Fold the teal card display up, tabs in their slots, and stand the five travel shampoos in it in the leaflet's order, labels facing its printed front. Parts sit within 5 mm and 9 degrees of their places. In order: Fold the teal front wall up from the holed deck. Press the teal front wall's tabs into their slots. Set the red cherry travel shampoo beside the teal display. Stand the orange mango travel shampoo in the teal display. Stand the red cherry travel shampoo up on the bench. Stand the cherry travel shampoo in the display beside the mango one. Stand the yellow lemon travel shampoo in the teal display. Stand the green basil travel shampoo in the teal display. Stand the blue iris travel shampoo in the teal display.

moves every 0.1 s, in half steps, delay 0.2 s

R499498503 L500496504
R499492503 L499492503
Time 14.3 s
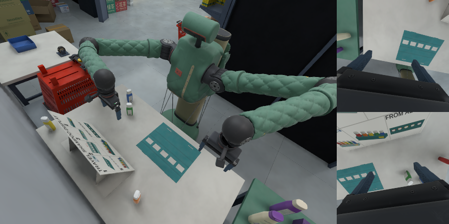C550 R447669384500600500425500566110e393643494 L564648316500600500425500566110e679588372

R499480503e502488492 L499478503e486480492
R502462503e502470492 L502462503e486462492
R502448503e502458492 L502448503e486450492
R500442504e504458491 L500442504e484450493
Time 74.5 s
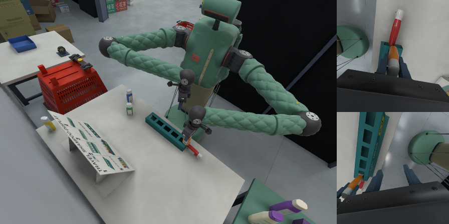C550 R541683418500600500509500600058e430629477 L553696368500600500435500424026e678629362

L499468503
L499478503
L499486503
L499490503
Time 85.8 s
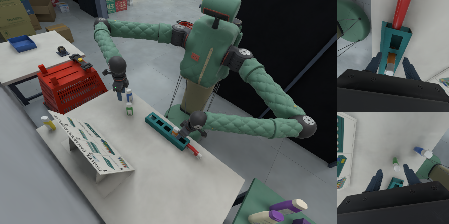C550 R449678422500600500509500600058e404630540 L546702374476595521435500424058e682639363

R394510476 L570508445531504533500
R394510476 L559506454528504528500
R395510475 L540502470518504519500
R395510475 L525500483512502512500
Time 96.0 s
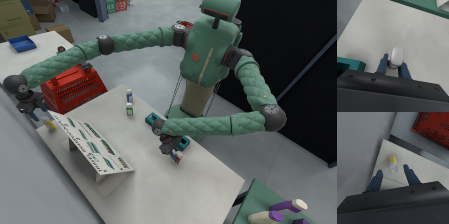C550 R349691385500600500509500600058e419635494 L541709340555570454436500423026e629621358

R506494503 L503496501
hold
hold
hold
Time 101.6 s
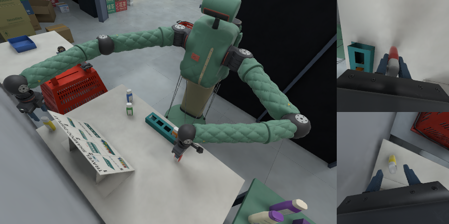C550 R350691385500600500509500600058e419635494 L541701345500600499436500423026e666631359

L531442589e519480505
L530456582
R504496502 L525482571
L519506552
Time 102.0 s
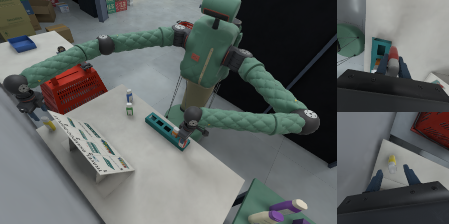C550 R350690385500600500509500600058e419635494 L546689362500600499436499423026e672625361

L509516527
L503514510
L502508503
hold
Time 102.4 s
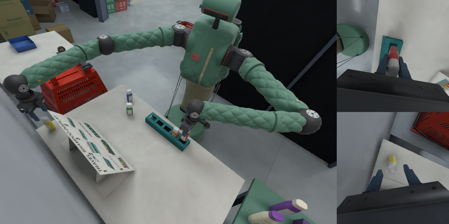C550 R350691385500600500509500600058e419635493 L549691371500600500436500423026e675626361

L503498501
hold
hold
hold
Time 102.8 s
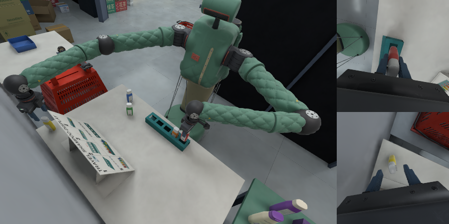C550 R350691385500600500509500600058e419635494 L549691371500600500436500423026e675626361

L501504502500498500500
L501512502
L501520502
L501522502
L501522502e491508496
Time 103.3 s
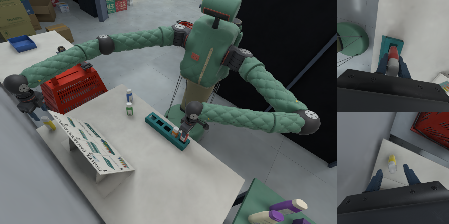C550 R350691385500600500509500600058e419635494 L549694371500600500436500423026e675627361

L503520501
L501526502
L501538502
L503538501
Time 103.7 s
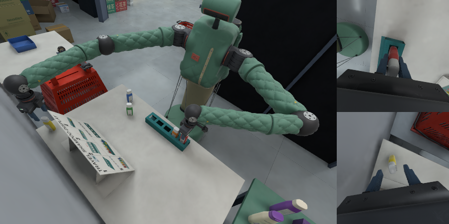C550 R350691385500600500509500600058e419635494 L549699371500600500436500423026e674628361

L503530501
L503518501
L501512502
hold
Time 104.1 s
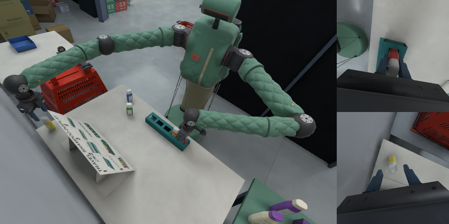C550 R350691385500600500509500600058e419635494 L549707371500600500437500423026e674632361

L501500502
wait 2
R507504500500502500494 L503498501500500500532
R511516498500506500500
R510536497500506500500 L501496502
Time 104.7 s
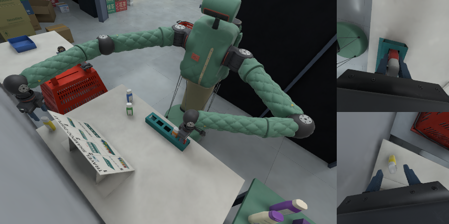C550 R350691385500600500509500600058e419635494 L549708371500600500437500423026e674633361

R508550498500504500495 L501492502
R507558500 L503486501
R504556502498502501500 L504478500
R502542503 L510462497
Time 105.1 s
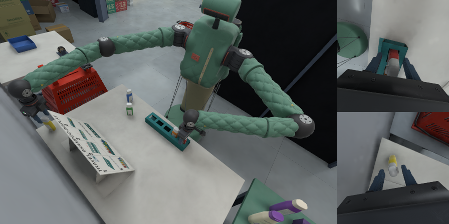C550 R351698384500600500512500599047e419639493 L549708371500600500437500423058e674633361

R503524505 L518450487e511480503
R505508504 L533440474e527478507
L548438463e539480512
R505496501 L557440455e546484515
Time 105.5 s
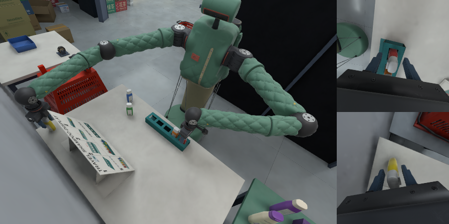C550 R351708384500600499513501599047e420644493 L551701370500600500437500423058e677630362

L558444452e544488516
L549452457e538494513
L541462467e527494510
L529474478
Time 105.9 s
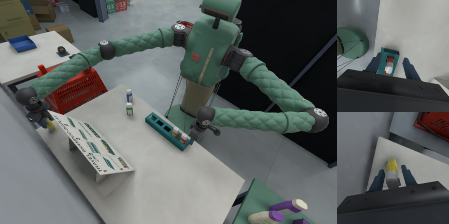C550 R351709384500600499513501599047e420644493 L562689361500600500437500423058e688626366

L516482488500500500500
L507488496
hold
R502496503
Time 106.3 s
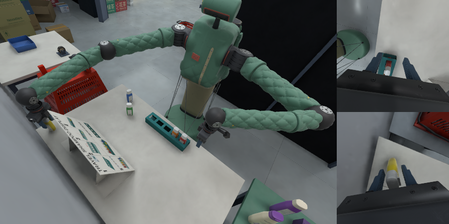C550 R351709384500600499513501599047e420644493 L568683355500600500436500423058e694624368

hold
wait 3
R503496501 L499496503
hold
hold
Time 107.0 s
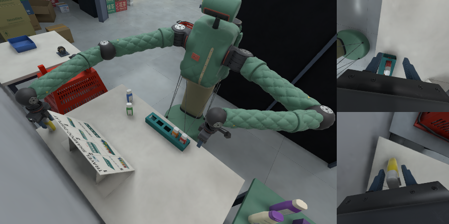C550 R351709384500600499513501599047e420644493 L568683355500600500436500423058e695624368

hold
R502496503500500500494
hold
hold
R503496505500500500494
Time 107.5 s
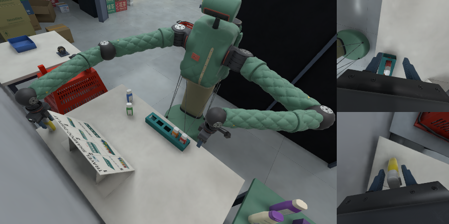C550 R351709384500600499513501599047e420644492 L568683355500600500436500423058e695624368

hold
R502496503500500500494
hold
R504498502500500500494
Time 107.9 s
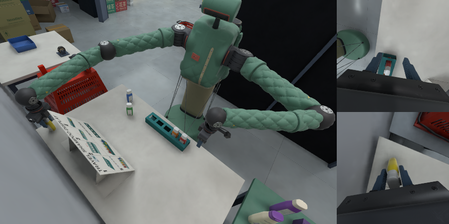C550 R351708384500600499513501599035e420644492 L568683355500600500436500423058e695624368

hold
hold
hold
R502498503500500500494
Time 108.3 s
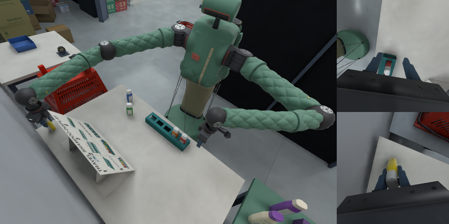C550 R351708384500600500513500599026e420644492 L568683355500600500436500423058e695624368

R502496503
R502492503
R503486505500502500500
R504476507500504500500
R505460516498510501500
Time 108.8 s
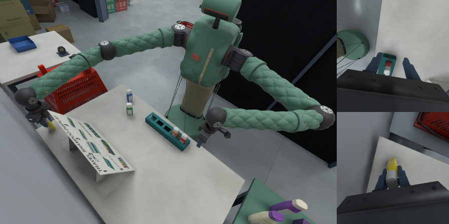C550 R351708384500600500513500599026e420644492 L568683355500600500436500423058e695624368

R506440531498516501500
R511428551500520500500
R519424568499524498500
R533428573499526498500
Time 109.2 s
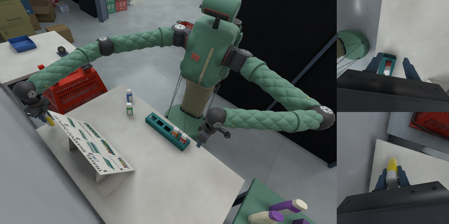C550 R352699388499600499522501598026e417640498 L568683355500600500436500423058e695624368

R558436568501524497500
R583452547501520497500
R602466528502516499500
R611484512502512499500
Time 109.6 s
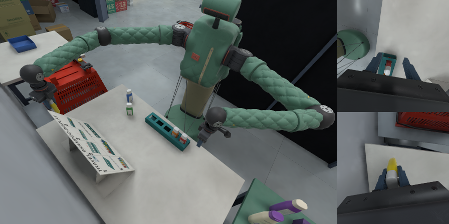C550 R361686402499600499538501592026e409635519 L568682356500600500437500423058e695624368

R617492499501508497500
R615498495501506497500
R618500491501506497500e502506487
R617502490500506500500e503506482
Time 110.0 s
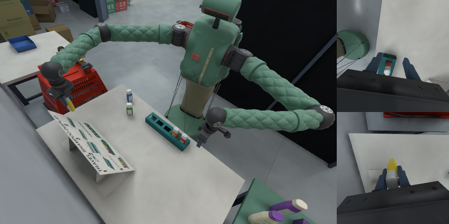C550 R383683404499600499546501589026e406634530 L568683355500600500437500423058e694624368

R616500488500504500500e505506476
R617502487499504498500e505508469
R613502487501504497500e507506464
R614504489502504499500
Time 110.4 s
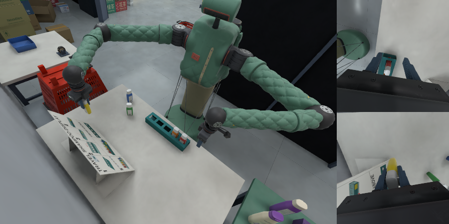C550 R407683402499600499549501587026e406634530 L568683355500600500436500423058e694624368

R612502490500506500500
R612502490
R615502491499504498500
R612500490501504497500
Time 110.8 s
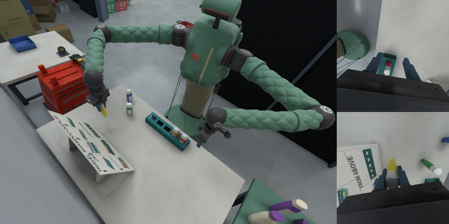C550 R430684400499600499553501585026e407635526 L568683355500600500436500423058e694624368

R612500490500506500500e517504442
R612500490500506500500e519502438
R612500490e521504437
R609502492499504498500e523508436
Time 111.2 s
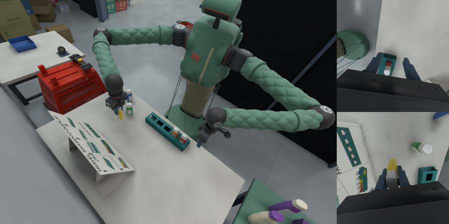C550 R454685397499600500556501583026e409636517 L568683355500600500436500423058e694624368

R611502491499506498500e524506435
R613502492e529508430
R611500491500504500500
R613502492500504500500
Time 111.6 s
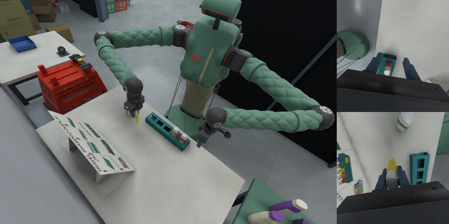C550 R478686395499600499559501581026e413635506 L568683355500600500436500423058e694625368

R612502493500506500500
R613502492499506498500
R611504491499504498500
R604506492499504498500
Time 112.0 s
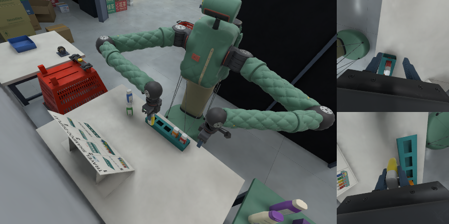C550 R501687393499600500562501579026e420636492 L568683355500600500436500423058e694625368

R588510492500504500500
R567512496500504500500
R541512499
R519510501
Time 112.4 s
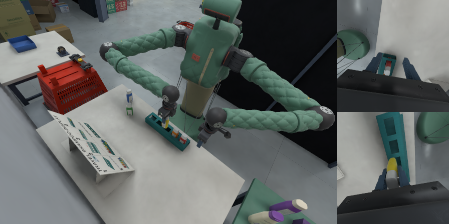C550 R522690391499600500564501577026e428638478 L568683355500600500436500423058e694625368

R506504503
hold
hold
hold
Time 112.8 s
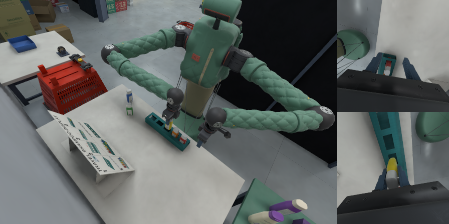C550 R526692391499600500564501577026e431639474 L568683355500600500436500423058e694624368

hold
hold
R498498504
hold
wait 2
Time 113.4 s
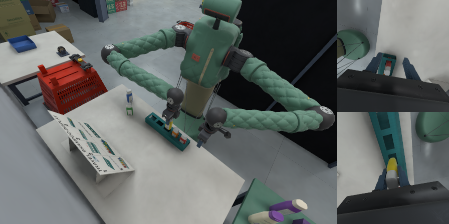C550 R526692391499600500564501577026e431639474 L568683355500600500437500423058e694625368

R496502505
R493510508
R493516508
R495518507
R498520504
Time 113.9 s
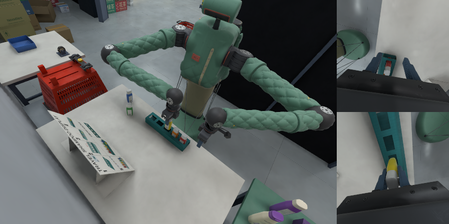C550 R525693391499600500564501577026e431640475 L568683355500600500436500423058e694625368

R499522503
R501530502e506516494
R501536502
R499536503
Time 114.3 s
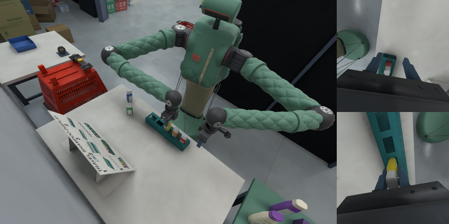C550 R524698392499600500564501577026e430643476 L568683355500600500436500423058e694625368

R499530503
R499518503
R499512503
hold
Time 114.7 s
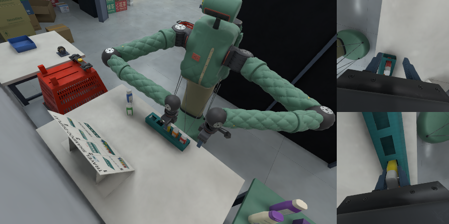C550 R524706392499600500564501577026e431646476 L568683355500600500436500423058e694624368

hold
hold
R499498503500500500532
hold
hold
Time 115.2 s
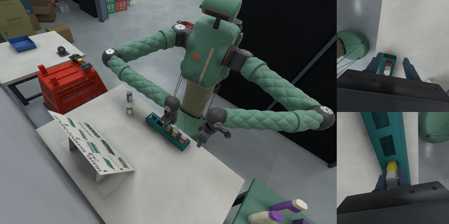C550 R524708392499600500564501577026e431647476 L568683355500600500436500423058e694624368

hold
hold
hold
R501496502
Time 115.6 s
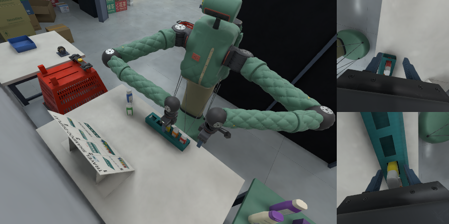C550 R524708392499600500564501577058e431647476 L568683355500600500436500423058e694624368

R501494502
R499488503
R499480505
R488468516
R473458530
R454456548
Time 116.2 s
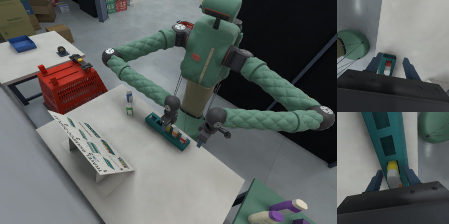C550 R524706392499600500564501577058e431646476 L568683355500600500436500423058e694624368

R437462567
R428472575500498500500
R423480575500494500500
R418484569502486499500e455492593
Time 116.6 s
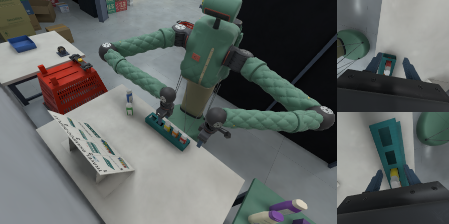C550 R516698401499600499564501577058e423642487 L568683355500600500436500423058e694624368

R409486562502474499500e456488600
R406486553500464500500
R401486544501454502500
R398484536501446502500
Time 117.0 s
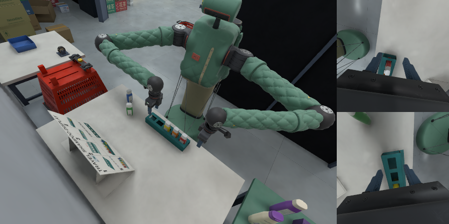C550 R498695415500600499556501583058e413639508 L568683355500600500437500423058e694624368

R396486528500440500500
R400488523500438500500
R415490517501444502500e490492550
R434490511501454502500
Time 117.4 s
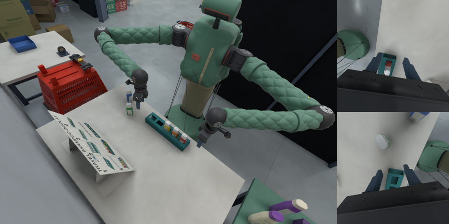C550 R477692422500600499521501598058e406638528 L568683355500600500436500423058e694624368

R460492507500470500500
R479494503500484500500
R490496503
R498498501501498502500
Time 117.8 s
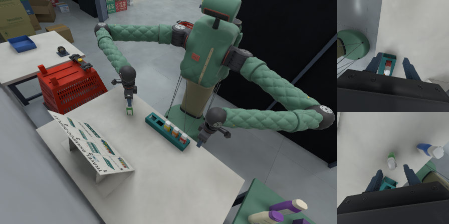C550 R462691424500600499488501599058e405637537 L568683355500600500437500423058e694624368

hold
R501496502
hold
hold
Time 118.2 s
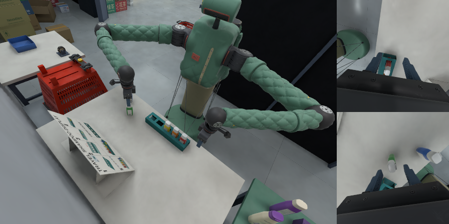C550 R461691424500600500484500599058e405637538 L568683355500600500436500423058e694624368

R501498502
hold
R503498501
R503498501
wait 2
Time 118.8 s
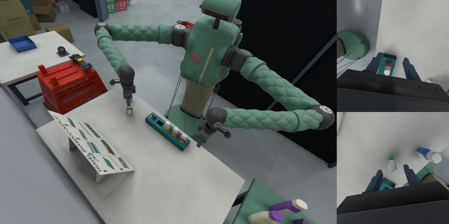C550 R461691424500600500485500599058e405637538 L568683355500600500436500423058e694624368

R501502502500504500494
R500510500500508500500
R501526497499512498494
R501544497499516498495
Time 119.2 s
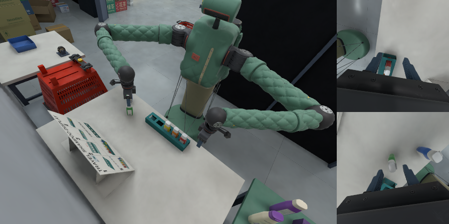C550 R461692424499600500486500599052e405637537 L568683355500600500436500423058e694624368

R500560500
R501566502498504501500
R501550502
R499532503
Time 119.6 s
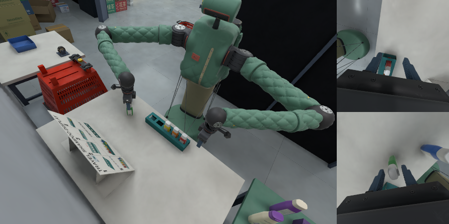C550 R461702423500600500494500600047e405641537 L568683355500600500436500423058e694624368

R499514503500500500500
hold
hold
hold
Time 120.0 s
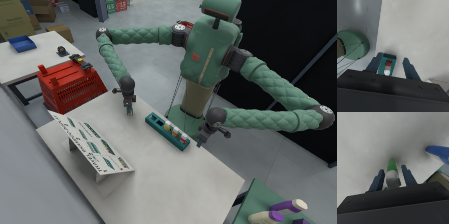C550 R461709423500600499495501600047e405645537 L568683355500600500436500423058e694624368

hold
R501496502500500500494
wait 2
R501498502500500500494
hold
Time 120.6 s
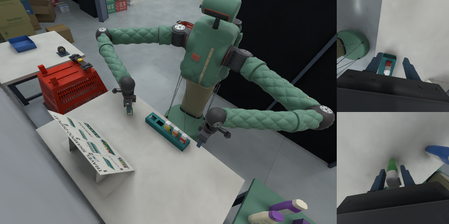C550 R461709423500600500495500600041e405645537 L568683355500600500436500423058e694624368

R501498502500500500494
hold
R499498503500500500494
hold
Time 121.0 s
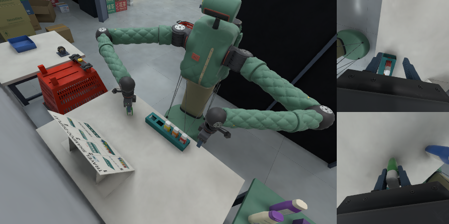C550 R461709423500600500495500600029e405645537 L568683355500600500436500423058e694624368

R501498502500500500494
hold
hold
hold
hold
